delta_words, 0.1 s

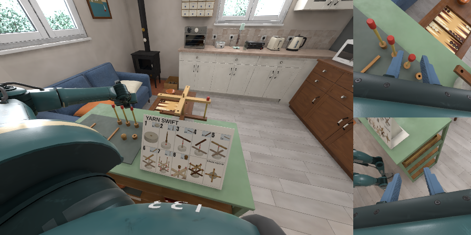R 599 276 80, -54 68 50, 69 0 73, 48. L -292 405 611, -21 73 65, 96 1 29, 36. Base. Head 34 40. Camera 622, 0 64 77, 100 0 0

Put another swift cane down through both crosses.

L right 1 down 4 away 3 tipaway 0 B500500500 E500500
